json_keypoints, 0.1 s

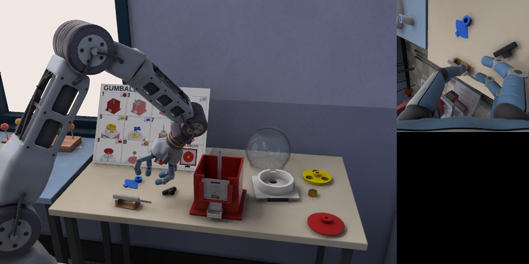R 726 -197 103, 9 59 -80, 25 -79 -56, 26, tips 0 0 147, 18 41 142, -18 33 143, -18 -33 143. Base. Camera -302 -575 728, 89 19 -41, 20 -98 -1
{"arm": {"points": [715.5, -267.8, 198.6, 720.3, -178.6, 115.4, 731.5, -214.6, 89.9], "thumb": [0.1, -0.1, 147.0], "index": [18.4, 41.4, 142.2], "middle": [-18.4, 33.4, 143.0], "ring": [-18.4, -33.2, 142.8]}, "base": [0.0, 0.0, 0.000]}

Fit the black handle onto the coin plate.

{"arm": {"points": [756.5, -242.7, 205.6, 743.4, -168.6, 108.9, 763.2, -208.6, 88.1], "thumb": [0.2, 0.0, 146.4], "index": [18.4, 45.4, 144.2], "middle": [-18.4, 37.4, 145.0], "ring": [-18.4, -36.2, 144.8]}}
